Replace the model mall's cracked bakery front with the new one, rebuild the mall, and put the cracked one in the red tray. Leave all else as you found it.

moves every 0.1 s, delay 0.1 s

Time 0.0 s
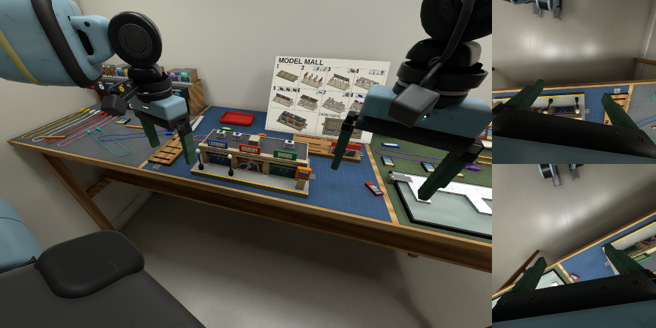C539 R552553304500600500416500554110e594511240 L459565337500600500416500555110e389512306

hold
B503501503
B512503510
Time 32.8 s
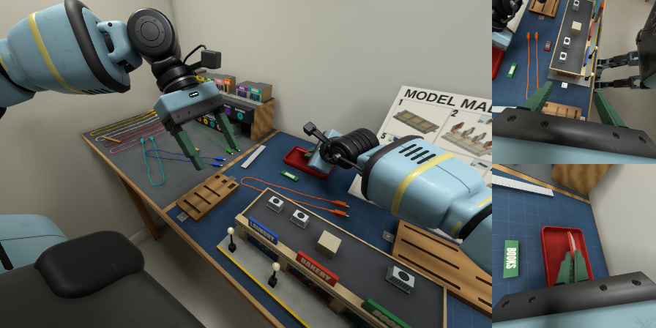C539 R552593376488563577548436560004e578550259 L489556323544582463437500423080e394524315

hold
R500500500
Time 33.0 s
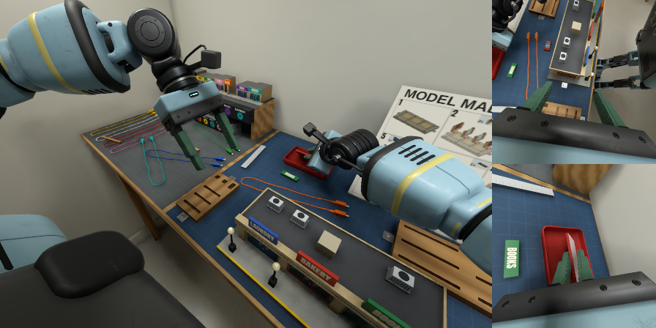C539 R552593375488563577548436560024e578550259 L489556323544582463437500423080e394524315

hold
hold
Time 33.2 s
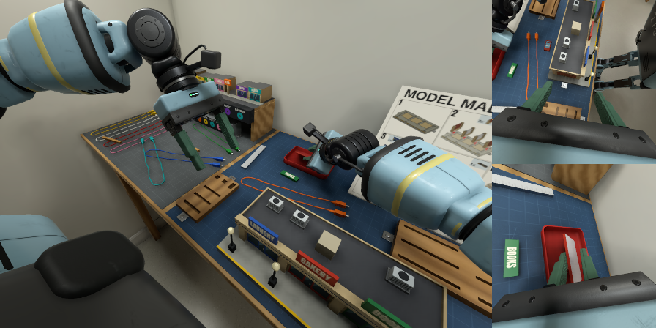C539 R552593375488563577548436560024e578550259 L489556323544582463437500423080e394524315

hold
hold
R496500495
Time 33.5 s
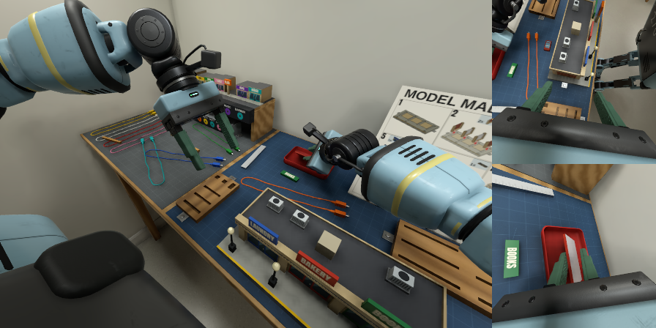C539 R552593375488563577548436560024e578550259 L489556323544582463437500423080e394524315

R492500490
R492496489
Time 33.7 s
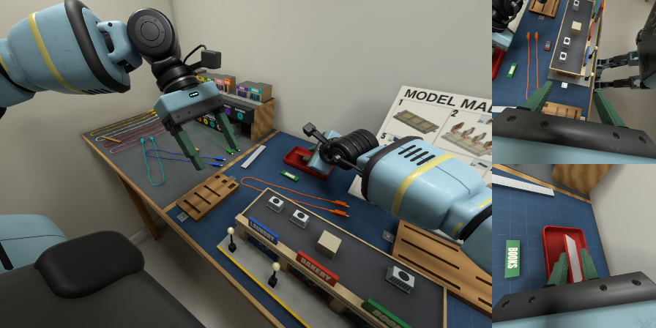C539 R550593374488563577548436560024e580549258 L489556323544582463437500423080e394524315

R493490490e508486498
R495478494
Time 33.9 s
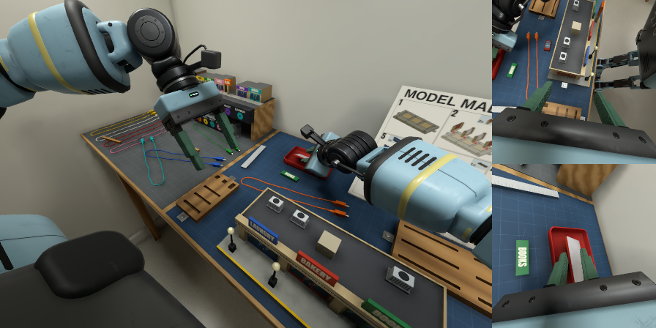C539 R548591371488563577548436560024e582546257 L489556323544582463437500423080e394524315

R496466497500500500540
R496462496500500500540
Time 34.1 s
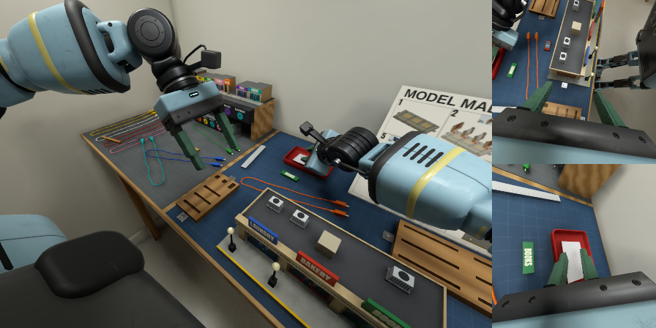C539 R548584370488562577548436560025e583541257 L489556323544582463437500423080e394524315

R495466493500500500540
R496475493500500500540
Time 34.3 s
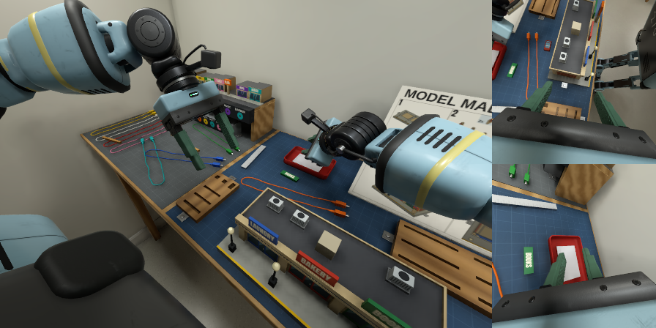C539 R547578369488562577548436560046e584537256 L489556323544582463437500423080e394524315

R496483496
R498492498
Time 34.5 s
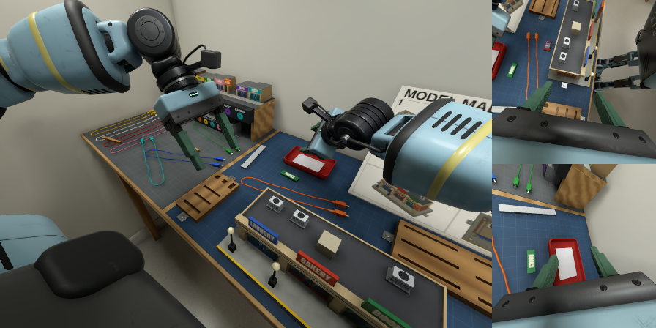C539 R546573368488562577548436560079e584535255 L489556323544582463437500423080e394524315

hold
hold
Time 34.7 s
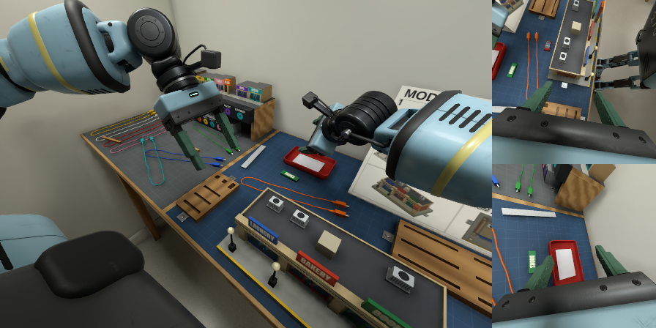C539 R546572368488562577548436560079e584534255 L489556323544582463437500423080e394524315

hold
hold
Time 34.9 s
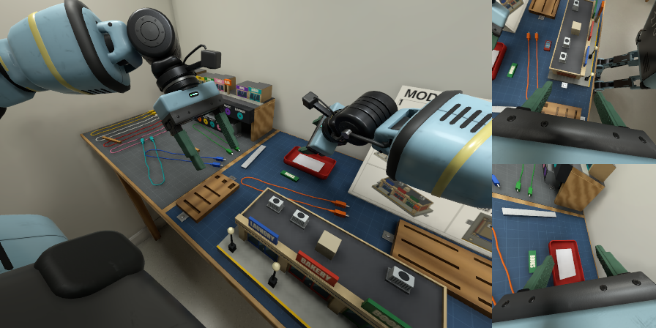C539 R546572368488562577548436560079e584534255 L489556323544582463437500423080e394524315

hold
hold
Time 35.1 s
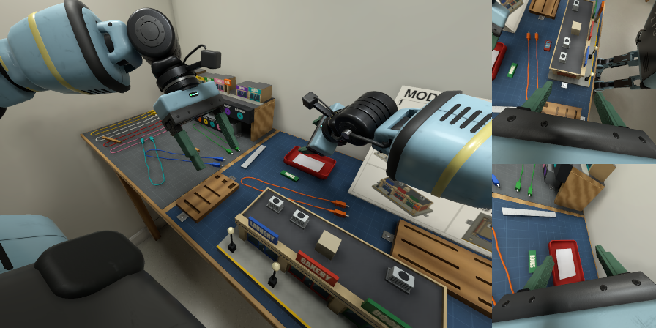C539 R546572368488562577548436560079e584535255 L489556323544582463437500423080e394524315

hold
hold
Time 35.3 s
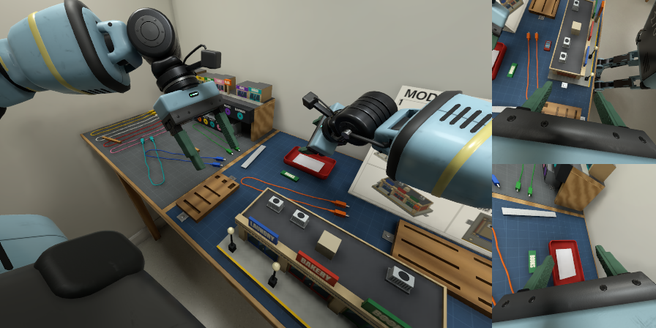C539 R546572368488562577548436560079e584535255 L489556323544582463437500423080e394524315

hold
hold
